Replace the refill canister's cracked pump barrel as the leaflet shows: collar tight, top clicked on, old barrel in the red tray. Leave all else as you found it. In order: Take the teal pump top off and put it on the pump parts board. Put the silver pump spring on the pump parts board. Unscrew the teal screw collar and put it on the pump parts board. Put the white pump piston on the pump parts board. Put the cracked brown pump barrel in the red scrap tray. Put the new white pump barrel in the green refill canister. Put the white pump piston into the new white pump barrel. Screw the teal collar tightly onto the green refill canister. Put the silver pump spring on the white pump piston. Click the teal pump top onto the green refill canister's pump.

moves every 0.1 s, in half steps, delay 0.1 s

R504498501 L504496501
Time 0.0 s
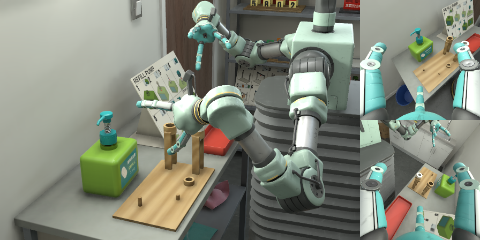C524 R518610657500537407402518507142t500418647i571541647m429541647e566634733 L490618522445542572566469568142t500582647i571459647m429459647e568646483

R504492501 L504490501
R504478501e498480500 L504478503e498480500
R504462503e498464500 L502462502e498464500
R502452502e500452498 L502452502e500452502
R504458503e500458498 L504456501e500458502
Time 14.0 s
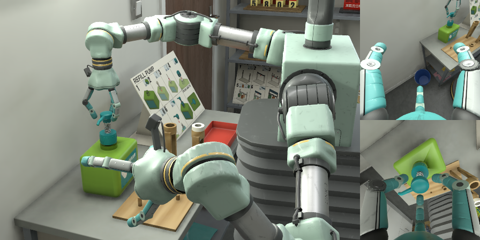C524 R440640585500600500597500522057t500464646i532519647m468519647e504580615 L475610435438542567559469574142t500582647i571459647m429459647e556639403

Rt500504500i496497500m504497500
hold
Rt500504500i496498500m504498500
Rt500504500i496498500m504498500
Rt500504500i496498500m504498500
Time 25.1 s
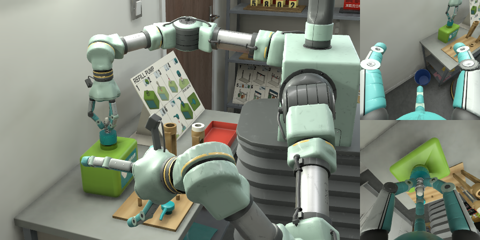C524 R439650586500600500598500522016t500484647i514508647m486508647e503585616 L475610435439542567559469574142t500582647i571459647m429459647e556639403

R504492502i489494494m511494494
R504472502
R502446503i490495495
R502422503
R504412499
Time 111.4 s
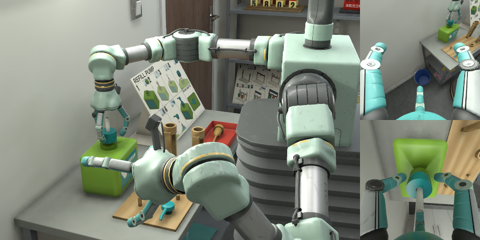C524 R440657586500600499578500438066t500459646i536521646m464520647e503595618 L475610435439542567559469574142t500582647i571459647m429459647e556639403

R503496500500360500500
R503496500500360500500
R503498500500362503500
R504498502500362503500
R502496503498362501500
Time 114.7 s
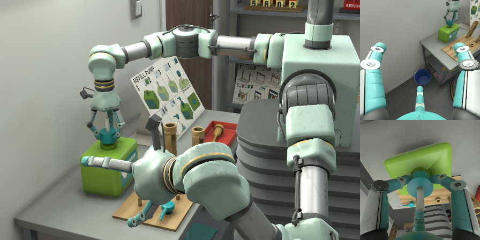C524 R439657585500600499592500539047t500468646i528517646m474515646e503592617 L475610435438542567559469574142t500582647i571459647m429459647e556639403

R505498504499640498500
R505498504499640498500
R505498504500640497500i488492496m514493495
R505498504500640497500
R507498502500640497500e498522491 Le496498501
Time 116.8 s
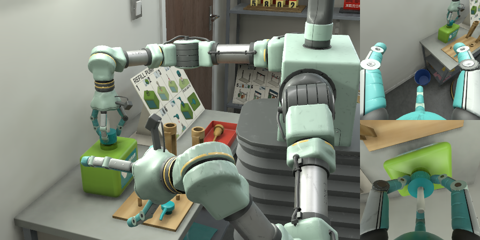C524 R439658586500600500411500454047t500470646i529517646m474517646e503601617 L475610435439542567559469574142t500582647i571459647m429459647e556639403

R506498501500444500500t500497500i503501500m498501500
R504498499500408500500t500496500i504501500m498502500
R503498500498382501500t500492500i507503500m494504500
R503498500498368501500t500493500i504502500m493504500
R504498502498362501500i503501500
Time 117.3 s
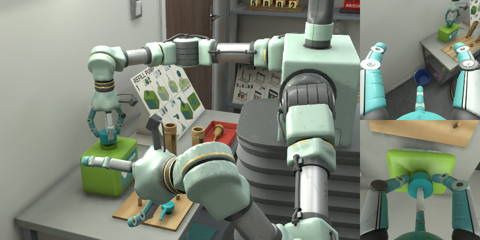C524 R440658586500600499440500420057t500465647i532519647m469519647e503599617 L475610435438542567559469574142t500582647i571459647m429459647e556639403

R504496502501362502500t500498500m498500500
R504496502501360502500t500499500
R504498502500360503500
R504498502498360501500
R504498502500362500500e497494492
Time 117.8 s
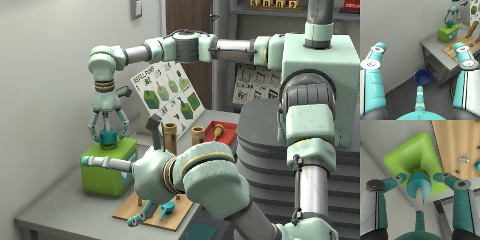C524 R440658586500600500538500407065t500460647i535520647m464521647e503596617 L475610435438542567559469574142t500582647i571459647m429459647e556639403

R503496500500362500500
R503496500500362500500
R501496502498360501500
R504498502500360503500
R504498502500360503500
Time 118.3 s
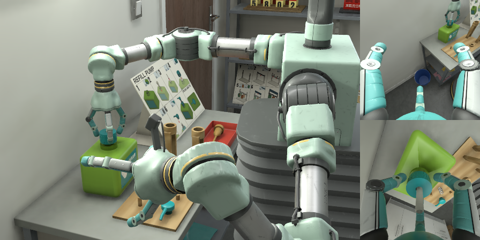C524 R440658586501600500599499484065t500459647i535520647m465521647e503593617 L475610435438542567559469574142t500582647i571459647m429459647e556639404

R504498502501360502500
R502496503500362500500
R503496500500362500500
R503498500498368501500
R503498500498390501500
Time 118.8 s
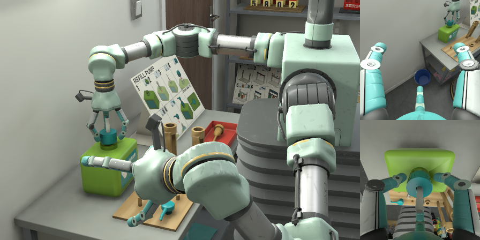C524 R440658586500600500564500577065t500459647i535520647m465521647e503590617 L475610435438542567559469574142t500582647i571459647m429459647e556639404

R504498502498416501500
R504496502500452500500
R504496502500476500500
R504496502500494500500
hold
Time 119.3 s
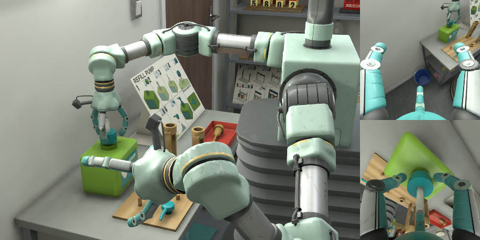C524 R440658586500600499512501599065t500459647i535520647m465521647e503589616 L475610435439542567559469574142t500582647i571459647m429459647e556639404

R504498502
Rt500504500i496498500m504498500
Rt500505500m504497500
Rt500505500i496497500m504497500
Rt500505500i496497500m505497500
Rt500505500i496497500m505497500
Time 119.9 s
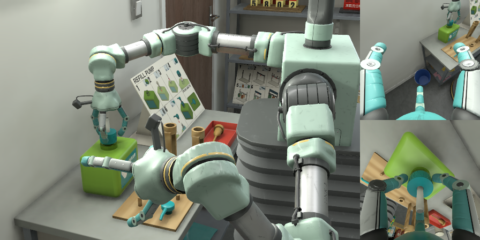C524 R440658586500600499512501599057t500464647i532518647m468518647e503589617 L475610435438542567559469574142t500582647i571459647m429459647e556639404

Rt500505500i496498500m505497500
R504498502500504500500t500500499i500501500m505497500
R504498502500526500500m505497500
R504498502500554500500t500505499i494496498m505497498
R503498500500590500500t500511498i488493496m509494496
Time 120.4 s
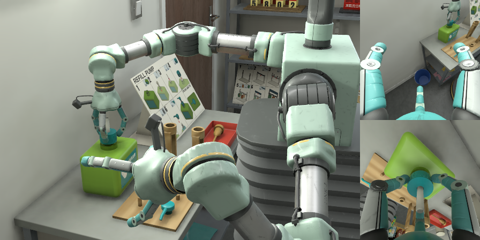C524 R440658586500600499515501599051t500466646i531518647m473516647e503589617 L475610435438542567559469574142t500582647i571459647m429459647e556639403

R501498502500616500500t500514496i484491494m513492494e499516496
R501498502500632500500i486492495
R502498503500638500500i486491495m512492495
R504498505500640500500t500512497i487490496
R504498505500640500500
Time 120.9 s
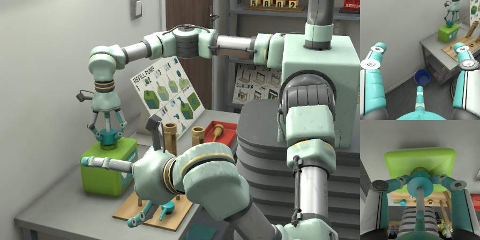C524 R440658585500600499582500557047t500468646i528517646m475515646e503591617 L475610435439542567559469574142t500582647i571459647m429459647e556639403

R504498505502640499500
R504498505500640497500
R504498505500640497500
R505498506499640498500e499522496 Le498498501
R506498505500640500500i489490495m513492495
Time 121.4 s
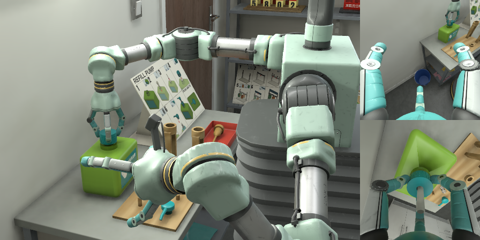C524 R439658585500600499591500459047t500467647i527517647m474514647e503594617 L475610435438542567559469574142t500582647i571459647m429459647e556639403

R506498505500642500500
R506498505499642498500
R508498504499640498500
R508498504499640498500
R508498504499640498500
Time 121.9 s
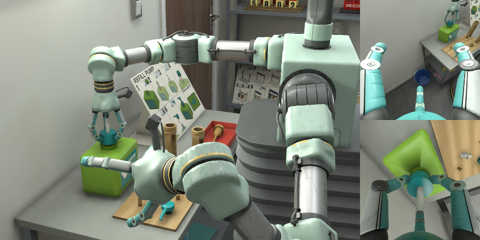C524 R439658585499600499512500401047t500468647i527517646m474515647e503597617 L475610435439542567559469574142t500582647i571459647m429459647e556639404

R510498503499638498500
R510498503499632498500t500512496i489488495m513491494
R508498501499610498500
R508498501499584498500
R508498501499550498500i486493495m510485494
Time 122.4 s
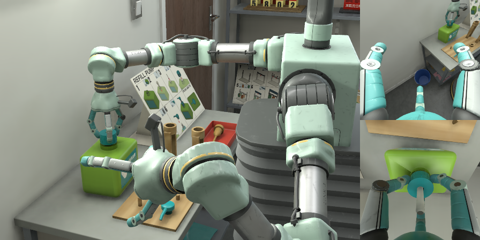C524 R439659586500600500424500435047t500469646i529514646m476519646e503600617 L475610435439542567559469574142t500582647i571459647m429459647e556639404

Ri485497495m508482494
Ri484499496m507481495
R507498500499504498500i483500496m507480495
hold
Ri483501496m507480494
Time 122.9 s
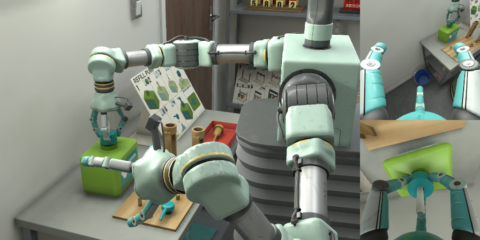C524 R439659586500600500412500452046t500469646i530511646m477519646e503601617 L475610435439542567559469574142t500582647i571459647m429459647e556639404

hold
Ri483502496
Rt500508498i488500497m507487496
R506496501t500502499i497500499m502496499
R506494501t500499500i501500500m500501500
Rt500498500i502501500m498501500
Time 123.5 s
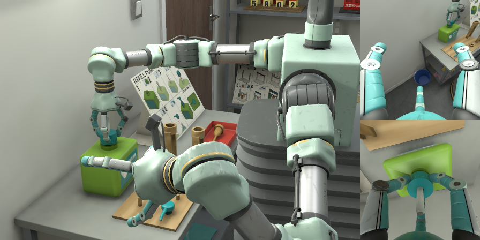C524 R439659586500600500412500453047t500469646i530512646m475519646e503601617 L475610435439542567559469574142t500582647i571459647m429459647e556639404

R506486501t500496500i503502500m497501500
R504466499t500495500i504502500m496501500
R504442502t500493500i505505500m491502500
R503416500t500494500i503505500m492500500
R506400501500496500500i501505500
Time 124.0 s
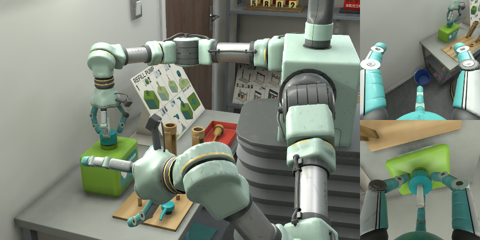C524 R440654586500600499411500453058t500463646i534515646m470522647e503598617 L475610435439542567559469574142t500582647i571459647m429459647e556639404

R510390497500480503500m498499500
R522402489501460504500i500502500
R542448476503434510500e514478532
R559502462504412515500
R575550453505392519500
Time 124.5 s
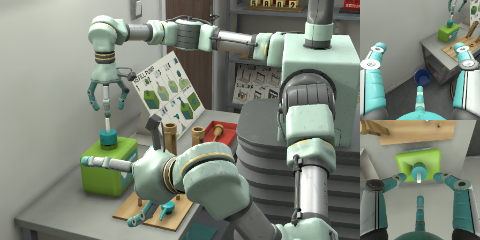C524 R442635584498600500422498437066t500459646i535520646m465521647e504586619 L475610435439542567559469574142t500582647i571459647m429459647e556639404

R581574448509378521500
R586586445511368517500
R586590442513366510500
R585590440516364501500
R585592440516364495500
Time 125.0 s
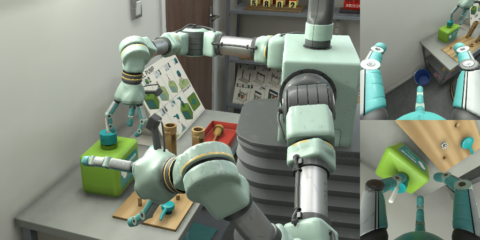C524 R458649572485599498500498400066t500459646i535520646m465521647e509596630 L475610435439542567559469574142t500582647i571459647m429459647e556639403

R580594444515364486500
R576598448513366480500
R558598461511378482500
R541598474508394487500
R523586487504428492500
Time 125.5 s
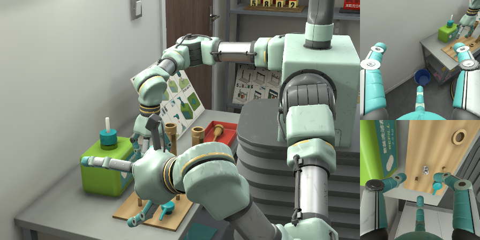C524 R474670560496600499584503446066t500459646i535520646m465521647e506602624 L475610435439542567559469574142t500582647i571459647m429459647e556639403

R512568496
R506542501
hold
R501504502
hold
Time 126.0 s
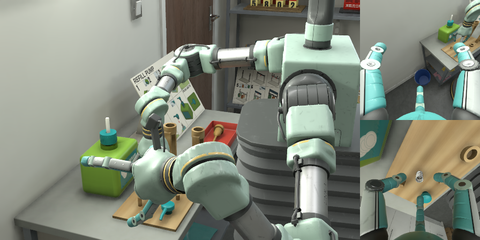C524 R477684559500600500597500475066t500459646i535520646m465521647e506608621 L475610435439542567559469574142t500582647i571459647m429459647e556639403

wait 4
R500496500
hold
hold
hold
R501520502t500502500i498499500m502498500
